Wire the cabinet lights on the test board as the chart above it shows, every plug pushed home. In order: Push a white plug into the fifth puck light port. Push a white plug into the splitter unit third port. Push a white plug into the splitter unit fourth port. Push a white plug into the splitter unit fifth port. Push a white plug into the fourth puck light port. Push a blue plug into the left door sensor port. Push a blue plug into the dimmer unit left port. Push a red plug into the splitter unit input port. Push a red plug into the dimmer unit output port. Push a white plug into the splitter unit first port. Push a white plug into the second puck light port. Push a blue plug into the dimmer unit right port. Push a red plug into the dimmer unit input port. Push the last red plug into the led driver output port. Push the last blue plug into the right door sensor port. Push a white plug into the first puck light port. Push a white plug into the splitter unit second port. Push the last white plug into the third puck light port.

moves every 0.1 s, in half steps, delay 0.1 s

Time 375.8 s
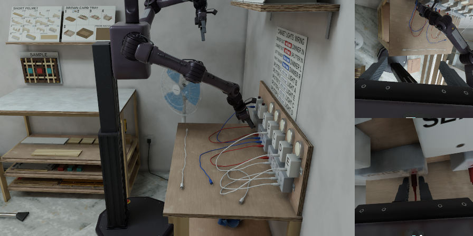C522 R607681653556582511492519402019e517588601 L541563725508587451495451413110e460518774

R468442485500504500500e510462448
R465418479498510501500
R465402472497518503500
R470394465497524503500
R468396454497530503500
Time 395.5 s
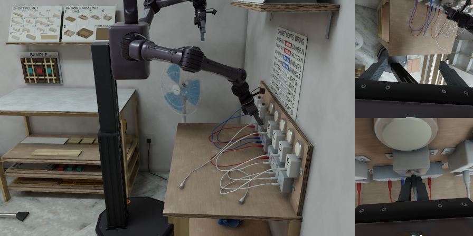C522 R604657603553585496492500400011e512567564 L540563725508587451495451413110e461518774

R503496497
R496496498
R493496498
hold
hold
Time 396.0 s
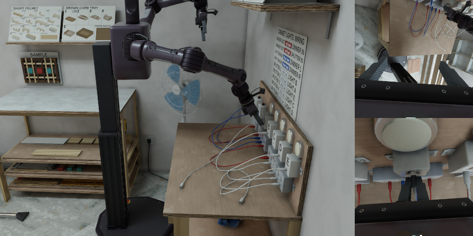C522 R604657603554584496492500400011e511567563 L542563725508587451496451413110e461518774

hold
hold
R496496498499500498510
R494496499499500498509
hold
hold
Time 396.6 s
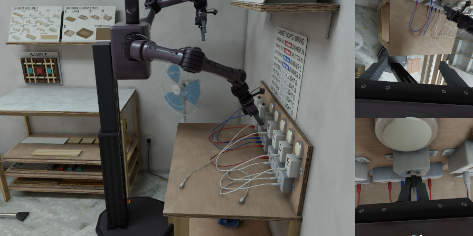C522 R604657603554584495492500400011e511567563 L541563725508587451496451413110e460518774

hold
hold
R492488499
R477468500
R460448491500508500500e487470477
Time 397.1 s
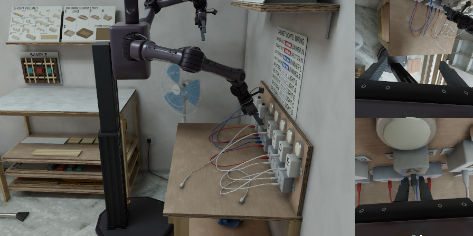C522 R602655603555584495492500400020e511566562 L541563725508587451495451413110e460518774

R441436478500522500500
R423446459501536502500
R410472439501546502500
R400492426500552500500
R398500423500554500500
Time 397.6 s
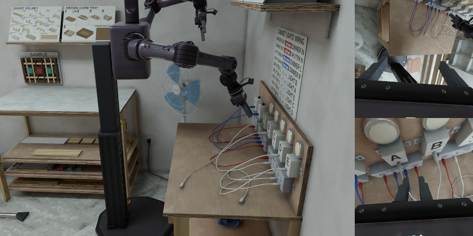C522 R585643595552584483467501405020e503560552 L541563725508587451495451413110e460518774

R396502422498556501500e481496479
R395504423498556501500e487476487
R394512426498554501500e489460493
R396522427500554503500e492458496
R398532428500556503500e494466499
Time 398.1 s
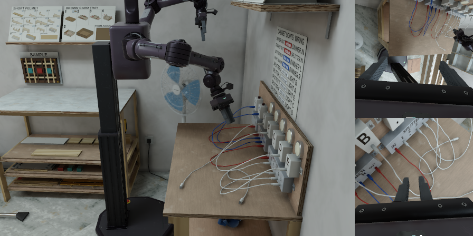C522 R557644574537584460425501434020e496556545 L541563724508587451496451413110e461518774

R400544426498556501500e495494497
R403552429498556501500e488516489
R402558432500556500500e482524484
R402560432500554500500
R403558434500554500500
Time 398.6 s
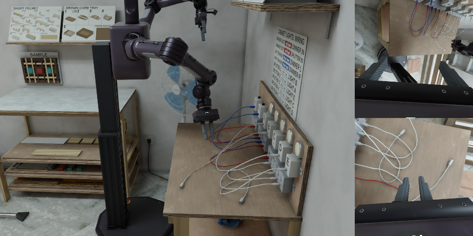C522 R530656555511584447402501481020e492555541 L541563725508587451496451413110e461518774

R404558438500554503500
R408558440501552502500
R424558450500542500500
R450562466500526500500
R477558480500512500500e503532503
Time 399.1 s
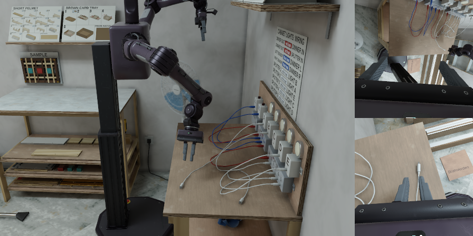C522 R506673538484584448404500529020e483563535 L541563724508587451495451413110e461518774

R490546490e505530506
R496528498
R498510501
hold
hold
